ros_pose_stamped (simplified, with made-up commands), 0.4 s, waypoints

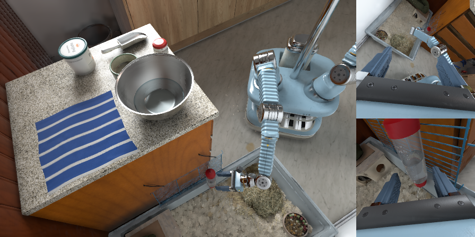R 709 -311 223, 16 -90 -40, -98 -10 -16, 67. L 356 277 732, 57 -61 -56, -47 -79 39, 94. Camera 1038 -316 1402, -47 -23 -85, -29 95 -10
right_pose: {position: {x: 0.7087, y: -0.3107, z: 0.2233}, orientation: {x: 0.591, y: -0.594, z: 0.448, w: 0.312}}
right_gripper: {position: 0.0670}
left_pose: {position: {x: 0.3564, y: 0.2770, z: 0.7324}, orientation: {x: 0.870, y: -0.146, z: 0.374, w: 0.287}}
left_gripper: {position: 0.0940}

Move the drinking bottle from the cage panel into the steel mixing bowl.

right_pose: {position: {x: 0.7187, y: -0.3367, z: 0.2071}, orientation: {x: 0.583, y: -0.598, z: 0.449, w: 0.318}}
left_pose: {position: {x: 0.3565, y: 0.2769, z: 0.7324}, orientation: {x: 0.870, y: -0.146, z: 0.374, w: 0.287}}
